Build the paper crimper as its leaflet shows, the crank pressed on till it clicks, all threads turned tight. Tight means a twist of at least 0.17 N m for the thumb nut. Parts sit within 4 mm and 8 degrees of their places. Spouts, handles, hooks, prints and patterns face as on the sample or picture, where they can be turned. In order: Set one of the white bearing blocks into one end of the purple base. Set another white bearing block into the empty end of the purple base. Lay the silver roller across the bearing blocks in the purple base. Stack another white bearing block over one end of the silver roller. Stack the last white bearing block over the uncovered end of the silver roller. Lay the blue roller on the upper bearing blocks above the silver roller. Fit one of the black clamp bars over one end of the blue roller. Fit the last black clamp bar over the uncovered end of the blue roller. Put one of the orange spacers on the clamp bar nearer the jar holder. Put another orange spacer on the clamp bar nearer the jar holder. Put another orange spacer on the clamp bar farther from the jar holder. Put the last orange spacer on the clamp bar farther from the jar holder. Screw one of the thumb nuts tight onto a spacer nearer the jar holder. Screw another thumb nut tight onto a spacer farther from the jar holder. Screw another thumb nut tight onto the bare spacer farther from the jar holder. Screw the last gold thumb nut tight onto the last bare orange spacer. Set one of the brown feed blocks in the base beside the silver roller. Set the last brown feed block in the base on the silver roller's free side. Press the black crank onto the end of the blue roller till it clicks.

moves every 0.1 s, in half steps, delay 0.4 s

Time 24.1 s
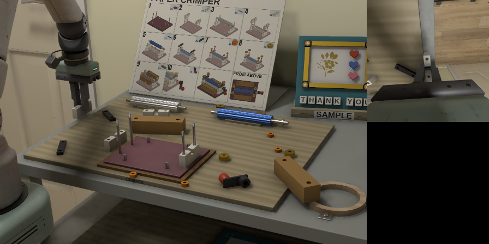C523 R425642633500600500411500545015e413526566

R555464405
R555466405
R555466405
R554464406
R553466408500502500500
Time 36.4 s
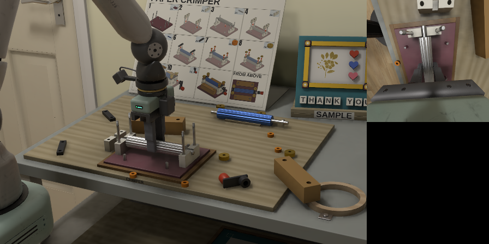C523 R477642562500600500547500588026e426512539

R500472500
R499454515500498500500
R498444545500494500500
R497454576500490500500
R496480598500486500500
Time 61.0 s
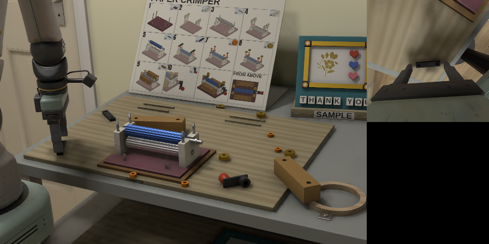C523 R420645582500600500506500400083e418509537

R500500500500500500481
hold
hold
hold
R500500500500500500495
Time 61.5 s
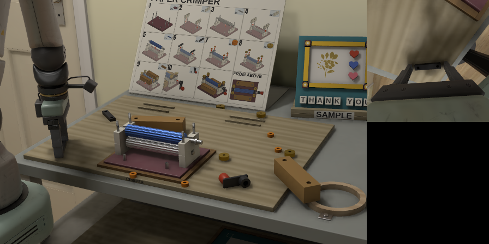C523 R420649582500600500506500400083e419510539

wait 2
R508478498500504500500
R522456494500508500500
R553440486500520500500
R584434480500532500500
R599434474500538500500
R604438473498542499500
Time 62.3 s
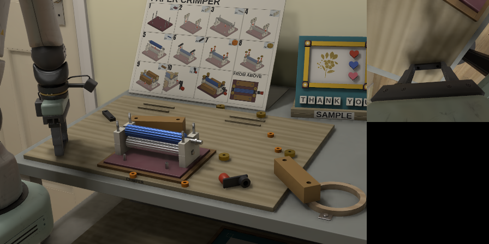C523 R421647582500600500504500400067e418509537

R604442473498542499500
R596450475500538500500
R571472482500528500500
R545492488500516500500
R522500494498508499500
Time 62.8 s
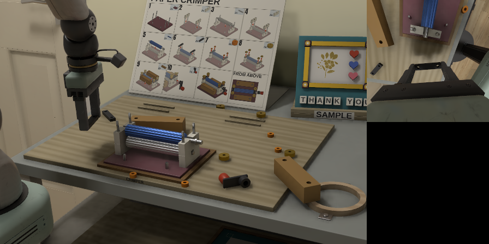C523 R442630576500600500475500403067e415504521

hold
hold
hold
R499510502
R499520502
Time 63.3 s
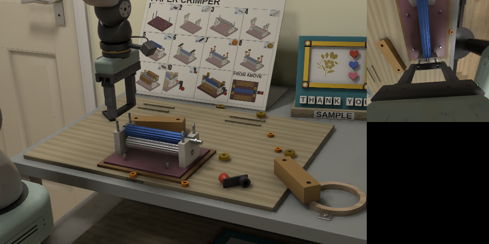C523 R459623572500600500453500411067e416504519

R501522503
R500520500
R500520500
R500516500
R500508500
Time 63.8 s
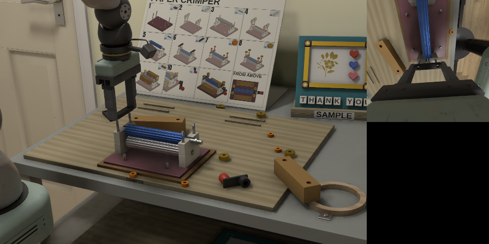C523 R459624572500600499453500411067e418505520

hold
R500500500
hold
R500502500
R500506500
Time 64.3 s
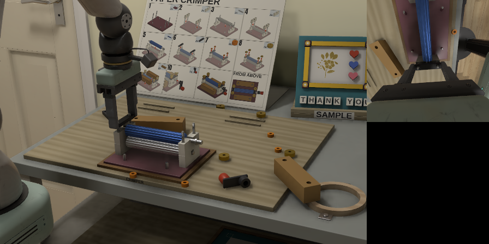C523 R459629572500600499453500411067e421506522

R500512500
R500512500
R500508500
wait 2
R500500500500500500511
hold
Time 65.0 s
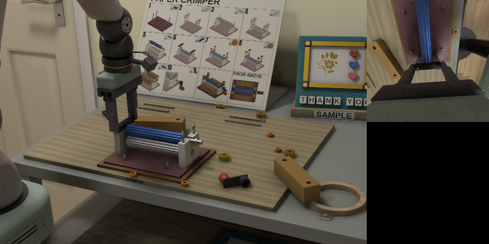C523 R459631572500600500453500411067e422506523

hold
hold
R500496500
R499478502
R498456508500496500500
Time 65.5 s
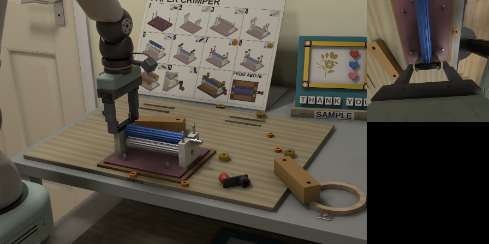C523 R459632572500600500453500411078e422506523

R491442534500484500500
R481446563500472500504
R473482590500460500500
R470522604500452500500
R470542613500450500500
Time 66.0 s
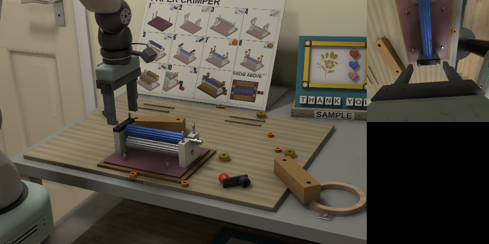C523 R459627573500600500455500411078e419505521

R468544612502450501500
R466546611502450501500
R468546608500450500500
R471546603500452500500
R475544591502458501500
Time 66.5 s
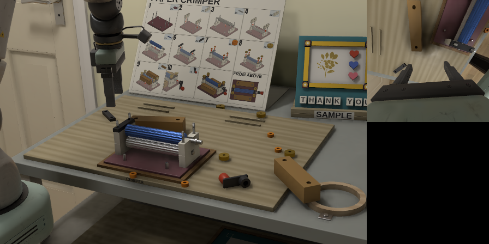C523 R451626600500600499496499400082e425509532

R483538564503472499500
R490530535503486499500
R497516514502494501500
hold
R500500500
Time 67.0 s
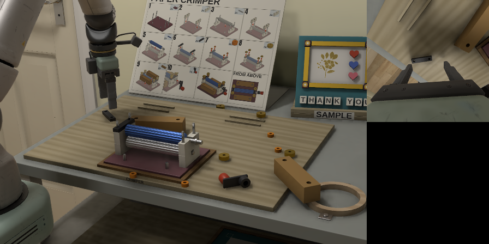C523 R443638628500600499539499408082e435524554

hold
R500504500
R501516498
R501528498
R500528500
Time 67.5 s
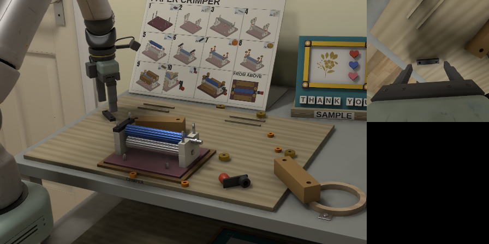C523 R442641631500600500543500410082e436528559

R500524500
R500516500
R500510500
hold
hold
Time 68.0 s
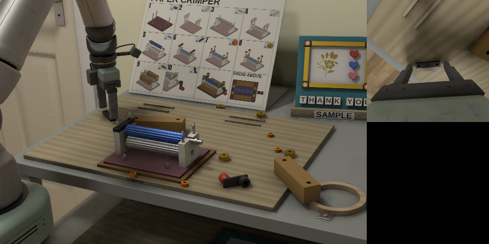C523 R442647631499600500542500409082e437530561

R500500500501500498481
hold
R500500500500500500500
hold
R500500500500500500495
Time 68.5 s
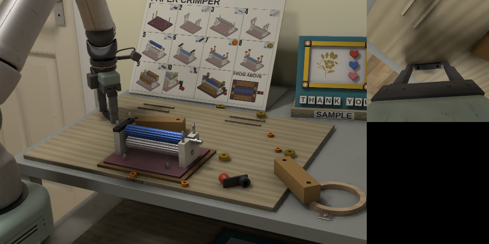C523 R442649631500600500542500409081e438531562

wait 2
R505482491500502500500
R513464480500506500500
R533456452500516500500
R552460426499526502500
R564464409499532502500
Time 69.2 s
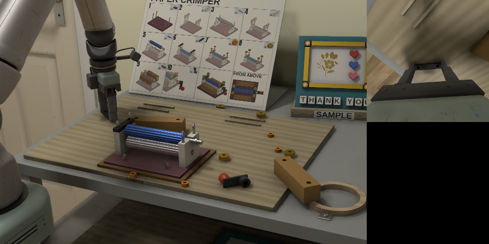C523 R442649631500600500543500409067e437531562

R566468404498534499500
R567472402498532499500
R567472402500532500500
R567472402500534500500
R566470404500534500500
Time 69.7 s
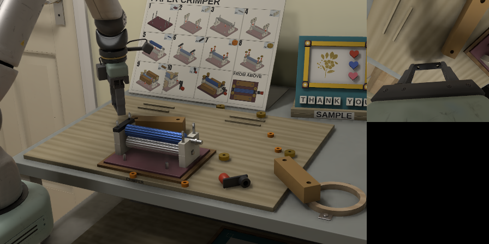C523 R453638615500600501525501403067e437521548

R566470404499532502500
R567472402497532501500
R567472402498532499500
R564472405500532500500
R562476408500532500500
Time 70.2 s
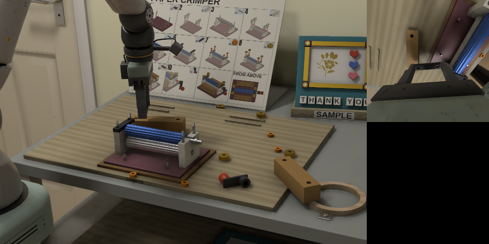C523 R471630588500600501493501400067e435512530

R559482418498528499500
R542496441498520499500
R524506465500512500500
R510506485500506500500
hold
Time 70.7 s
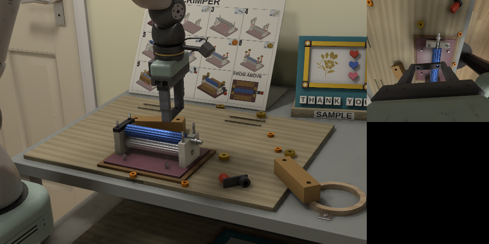C523 R490623562500600501463501407067e432509518

R500500500
hold
R500502500
R499512502
R499520502
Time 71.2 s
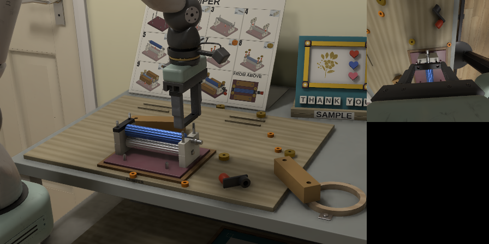C523 R496623553500600500453500412067e434509516

R500522500
R500518500
R500518500
R500516500
hold
R500502500
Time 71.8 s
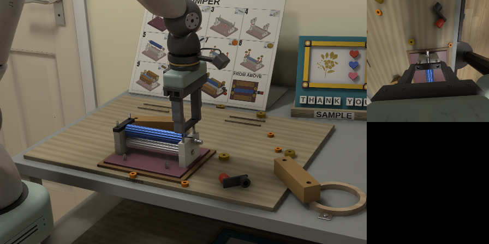C523 R496626553500600500453500412067e436510517

hold
hold
R500506500
R500512500
R500512500
R500508500
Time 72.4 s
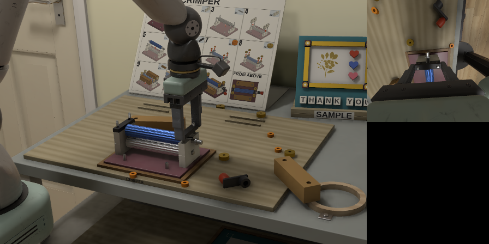C523 R496629553500600500453500412067e438511517

hold
hold
hold
R500500500500500500511
hold
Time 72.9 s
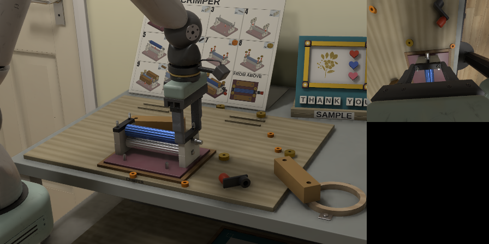C523 R496632553500600500453500412067e439511518

hold
hold
R501490498
R501472498
R499452486500508500500
R494436465500524500500
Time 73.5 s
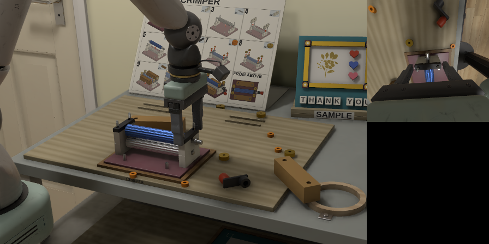C523 R496632553500600500453500412078e439511518

R491446438500542500460
R490480415500558500460
R492524416499556502469
R493560439499540502500
R496578466500524500500
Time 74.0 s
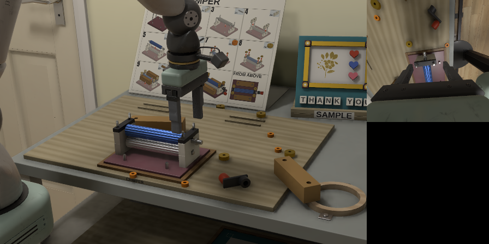C523 R495622549500600500446500416078e432508515

R498582483500512500500
R499570493500506500500
R500548496
R501526498
R500510500
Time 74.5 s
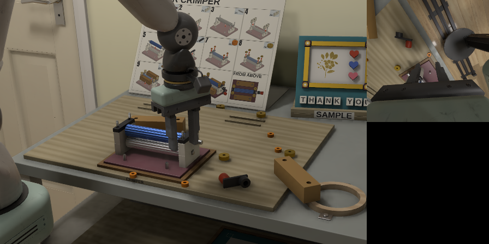C523 R493628532500600500417500444038e432508512

hold
hold
hold
R500514500
R500528500
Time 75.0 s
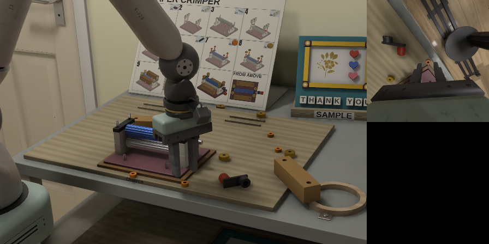C523 R493642530500600500415500447029e440511513

R500530500
R498524499
R498516499
R500508500
R499504502
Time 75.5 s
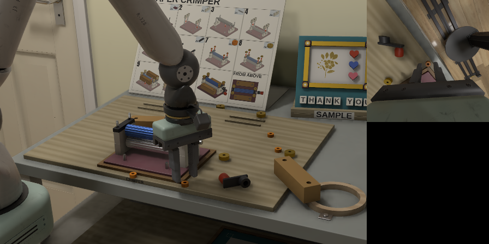C523 R493646530500600500415500447029e442513514

hold
R500500500
R501500498500500500482
hold
hold
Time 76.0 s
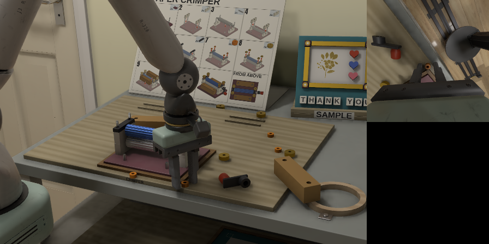C523 R493649530500600500415500447029e445514515

hold
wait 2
R499474502
R501444503
R500412509
R501394523
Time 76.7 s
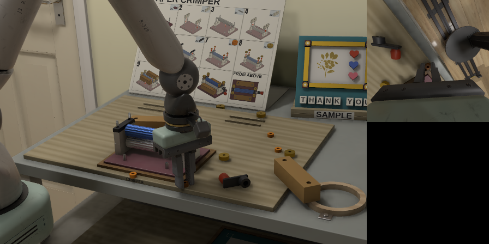C523 R493649530500600500415500447015e445514514

R500406555
R500434580
R500472571
R500500546
R502510522
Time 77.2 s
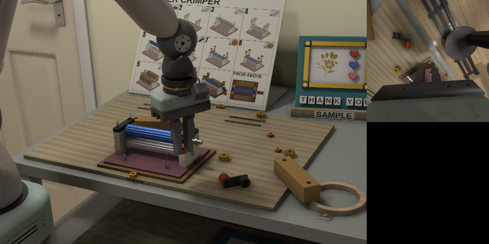C523 R493628534500600500415501447015e432508512

hold
hold
hold
R498508499
R498518499
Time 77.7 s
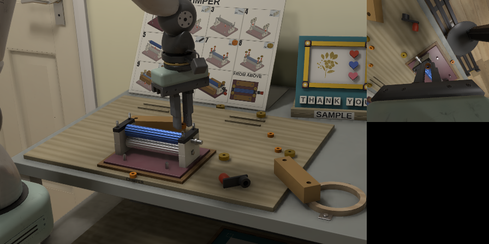C523 R493624547500600500415500447015e430508516

R500522500
R500520500
R500516500
R500514500
hold
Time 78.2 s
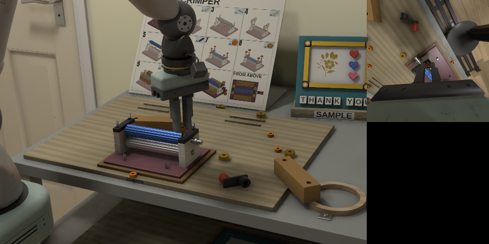C523 R493626547500600500415500447015e431508516

R500502500
R500500500
hold
R500500500500500500510
hold
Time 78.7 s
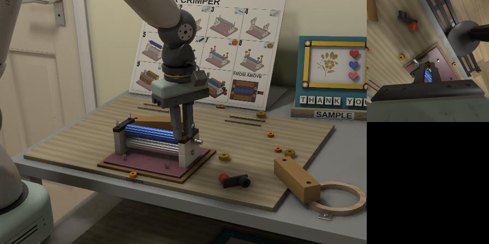C523 R493630547500600500415500447015e434509517

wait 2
R500498500
R500480500
R508462502
R536458513
R566466525500500500505
R587496532
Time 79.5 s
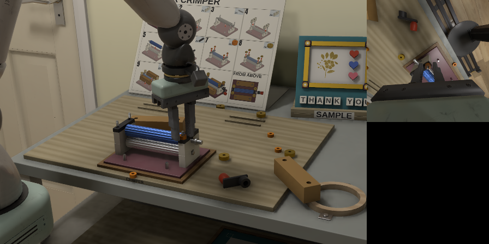C523 R493629547500600500415500447025e434509517

R596526532
R602542535
R601544537
R601544537
R597544535
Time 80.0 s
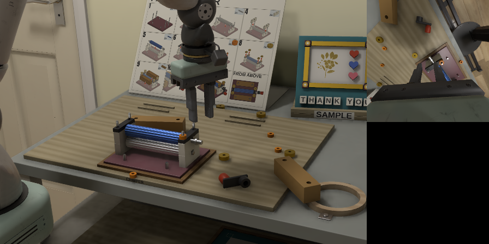C523 R505622552500600500415500447030e439511519

R592544532
R580542528
R553536520
R528528511
R511514504
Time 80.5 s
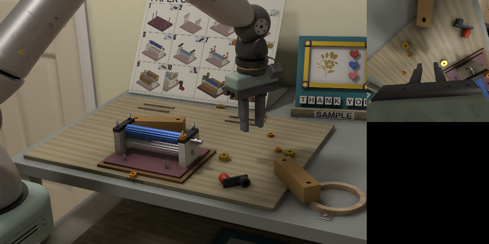C523 R533633561499600500415499447030e463530527

hold
R500500500
hold
R500502500
R500514500
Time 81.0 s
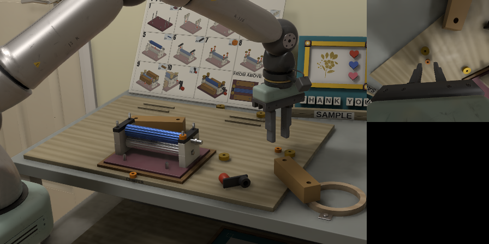C523 R546642566500600500415500447030e473543531

R500528500
R500530500
R500522500
R498516499
R498510499
hold
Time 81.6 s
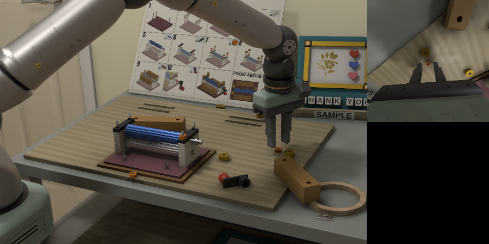C523 R546646566500600500415500447030e473544531

hold
R502500501500500500482
hold
hold
hold
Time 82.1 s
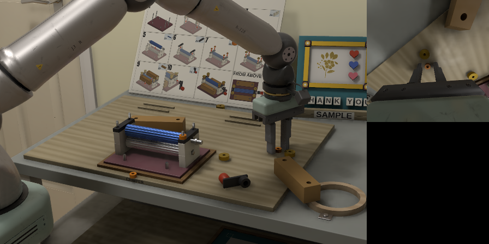C523 R546649566500600500415500447030e474546532

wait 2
R494482499
R481462497
R452450492
R424446488
R407444486
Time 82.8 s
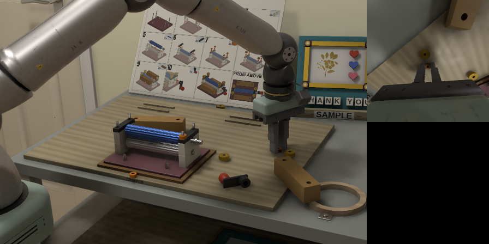C523 R546649566500600500415500447014e474546532

R401448484
R397452484
R396452482
R402456483
R412466486
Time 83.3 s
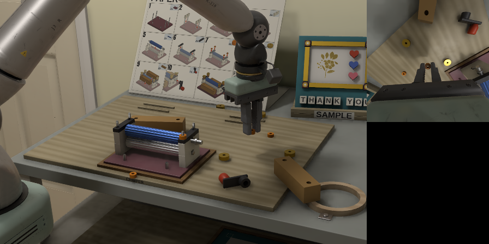C523 R528634563501600500415501447014e462529528

R437484490
R462498495
R483504498
hold
hold
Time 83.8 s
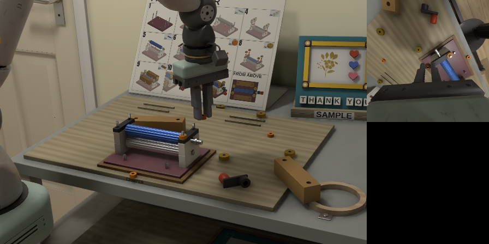C523 R502623559501600500415501447014e440512521

hold
R500508500
R500518500
R502520501
R500518500
R500518500
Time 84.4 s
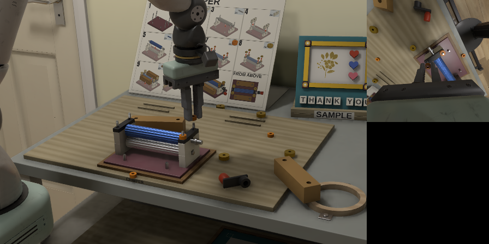C523 R499624558500600500415500447014e436511521

R500516500
hold
R500502500
hold
hold
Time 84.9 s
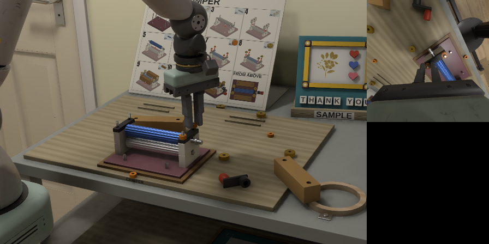C523 R499628558500600500415500447014e439512522

R500500500500500500510
hold
hold
hold
R500488500
R504464502
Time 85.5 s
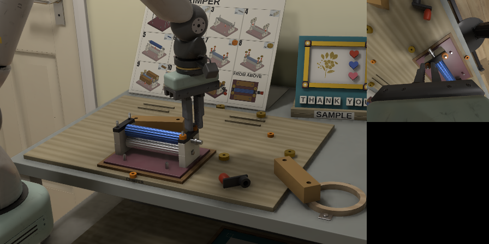C523 R499629558500600500415500447024e440512522

R525456516500508500500
R562468541500520500500
R589498558500530500505
R598528563500534500500
R600546562500534500500
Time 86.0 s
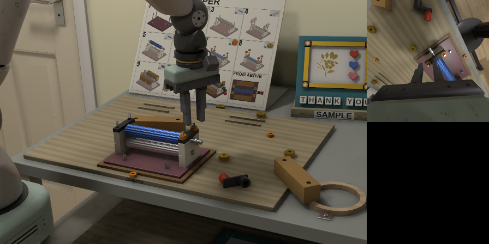C523 R499626558500600500415500447024e438512521

R604552564500532500500
R600552564500532500500
R594554561501532498500
R574550548501524498500
R548540529501516498500
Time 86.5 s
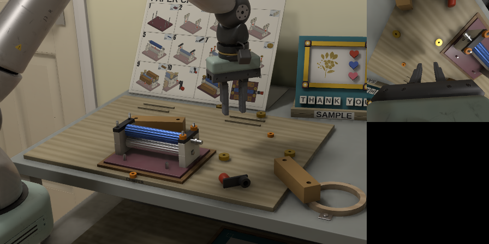C523 R525629575500600500403500474029e454524532

R525526514501508498500
R509512505
hold
hold
R500514500
